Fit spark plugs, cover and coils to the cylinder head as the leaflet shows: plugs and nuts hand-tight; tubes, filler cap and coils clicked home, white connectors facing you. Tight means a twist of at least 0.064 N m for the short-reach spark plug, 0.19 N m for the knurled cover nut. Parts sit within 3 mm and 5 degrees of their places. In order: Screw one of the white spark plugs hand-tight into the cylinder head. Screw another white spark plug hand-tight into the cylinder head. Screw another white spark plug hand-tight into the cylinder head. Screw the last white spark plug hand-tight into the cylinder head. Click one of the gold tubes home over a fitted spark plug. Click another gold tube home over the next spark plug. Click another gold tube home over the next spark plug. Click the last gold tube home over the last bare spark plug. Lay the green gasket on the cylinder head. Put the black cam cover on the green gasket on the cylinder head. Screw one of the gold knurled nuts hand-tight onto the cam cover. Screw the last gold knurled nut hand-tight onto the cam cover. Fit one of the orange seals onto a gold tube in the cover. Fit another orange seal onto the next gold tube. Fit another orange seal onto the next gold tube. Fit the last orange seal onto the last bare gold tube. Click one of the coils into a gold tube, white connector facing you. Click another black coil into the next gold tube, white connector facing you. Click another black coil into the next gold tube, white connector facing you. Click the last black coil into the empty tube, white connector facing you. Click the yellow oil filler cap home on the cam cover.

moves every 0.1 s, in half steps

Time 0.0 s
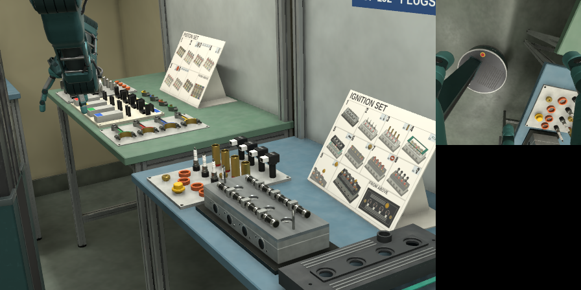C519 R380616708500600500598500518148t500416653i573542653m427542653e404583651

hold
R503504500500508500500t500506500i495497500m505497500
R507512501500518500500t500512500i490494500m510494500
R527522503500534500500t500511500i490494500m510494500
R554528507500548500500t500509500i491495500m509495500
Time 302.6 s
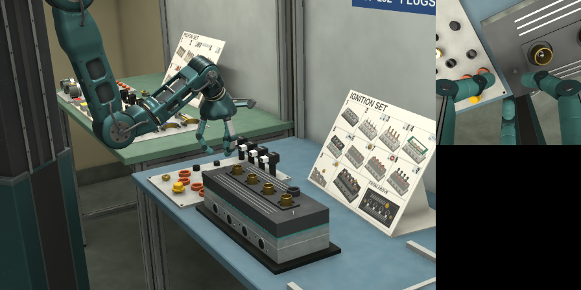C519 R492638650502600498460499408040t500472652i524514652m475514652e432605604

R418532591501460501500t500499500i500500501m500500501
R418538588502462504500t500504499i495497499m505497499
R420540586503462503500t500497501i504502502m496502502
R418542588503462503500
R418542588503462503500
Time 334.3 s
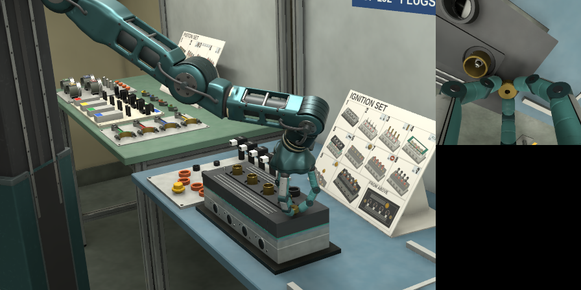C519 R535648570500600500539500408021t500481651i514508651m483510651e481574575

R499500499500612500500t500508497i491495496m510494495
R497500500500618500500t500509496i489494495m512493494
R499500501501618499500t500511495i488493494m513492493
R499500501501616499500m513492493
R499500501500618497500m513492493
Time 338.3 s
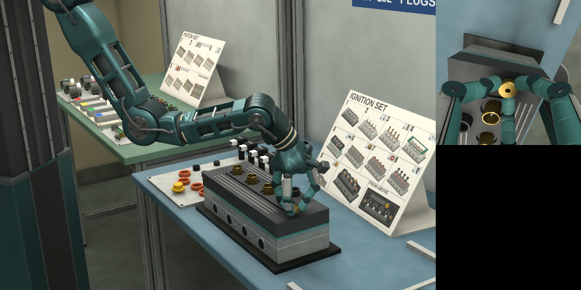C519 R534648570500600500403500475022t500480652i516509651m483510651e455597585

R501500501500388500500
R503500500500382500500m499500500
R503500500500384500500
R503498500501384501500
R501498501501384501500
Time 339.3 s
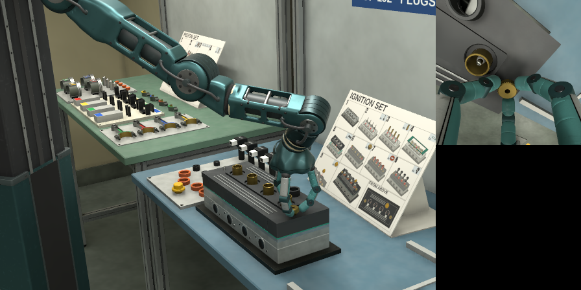C519 R535648570500600500556500417024t500479652i516509651m482511651e485569575

R499500499500522500500t500510496i489494495m512493494
R499500499500570500500
R497500500500600500500t500510496m512493494
R497500500500614500500t500511495i489493494m513492493
R497500500500616500500
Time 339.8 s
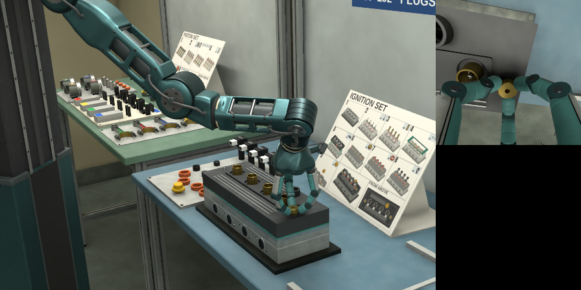C519 R534648570500600499501499400021t500481651i515508651m483510651e473582575

R499500501501618499500m513492493
R499500501501618499500
R499500501500618497500
R500500503499616499500
R499500504499616499500
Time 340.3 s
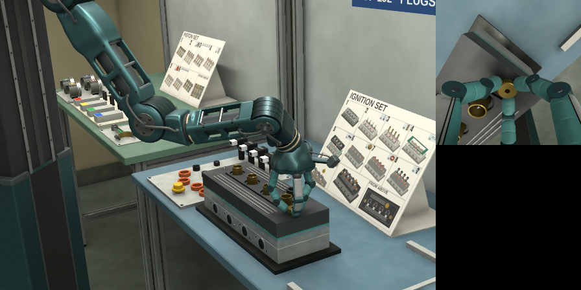C519 R534648570499600500414499449021t500481651i515509651m483510651e457595582

R500498503500594497500t500506498i494496497m507495497
Rt500501500i499500500m501500500
R503500503499488499500t500499500i501500500m499500500
R501500501499432501500
R500500500499398501500
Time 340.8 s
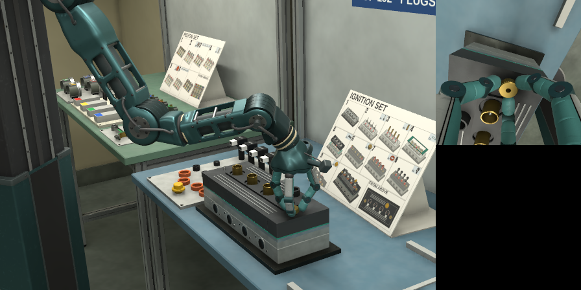C519 R534648570499600500405499468024t500479652i517510652m482510651e455597584

R501500501500386500500
R503500500501384499500
R501500499503382500500i498499499
R501500499501384501500
R501498501500384500500i498499499
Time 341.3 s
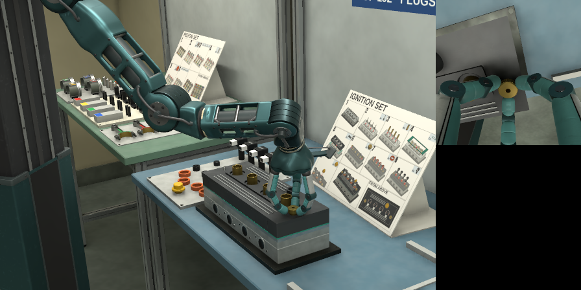C519 R534648570500600500480500402024t500479652i517510651m482510651e469586576

R501498501500388500500i498499499
R501498501500396500500i498499499
R500498500501410501500i500500501
R499498501501444501500t500505498i495497498m506497498
R499498501499488501500t500510496i489494495m512493495
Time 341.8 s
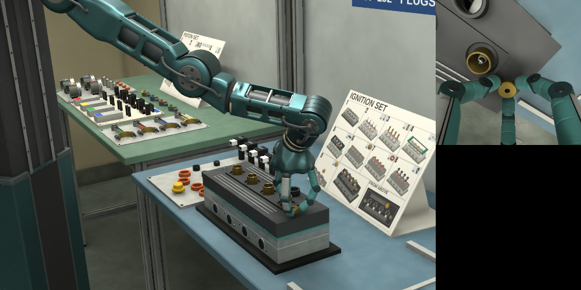C519 R535648570500600501558500419023t500480652i516509651m482510651e485568574

R500502500499542501500m512493494
R499500499500586500500t500506498i492496497m509495496
R499500499501610499500t500507497i492496496m510494495
R497500500500614500500t500508496i491495495m511494494
R499500501500616500500t500510496i489493494m512493494
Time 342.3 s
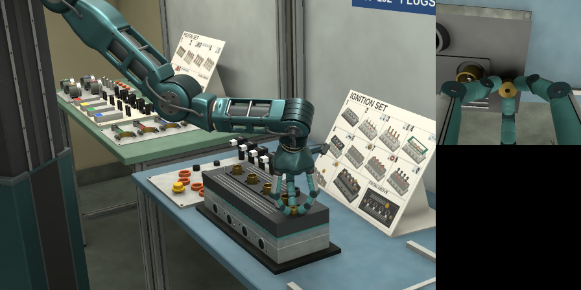C519 R534648570499600500492500400021t500481651i515509651m483510651e472584576

R499500501500618500500t500510495i488493493m513492493
R499500501500618497500
R499500501500618497500
R499500501500618497500
R500500503499614499500
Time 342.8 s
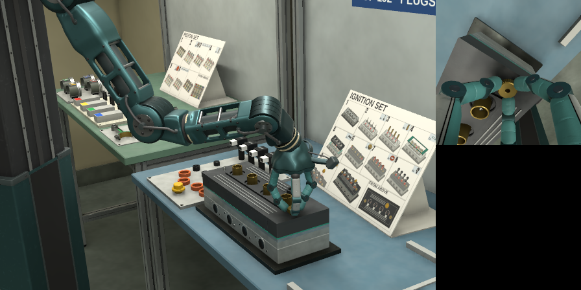C519 R534648570499600500410499457020t500481651i515508651m483510651e456596583

R502498504499580499500
hold
R503498503500508497500
hold
hold
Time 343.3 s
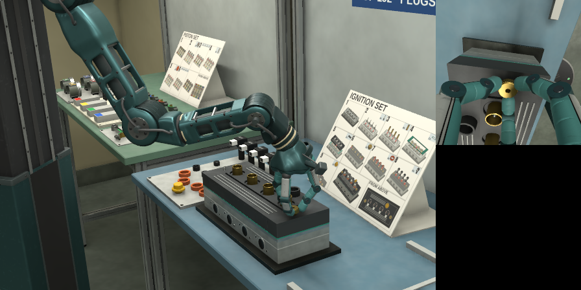C519 R534648570500600500400500491020t500481651i515509651m484509651e453598586

R501498501500494500500t500508497i489494495m511494495
R501500501500482500500t500503499i495497498m505497498
R501500501499446501500t500499500i501500500m499500500
R501500501499410501500
R501500501500388500500
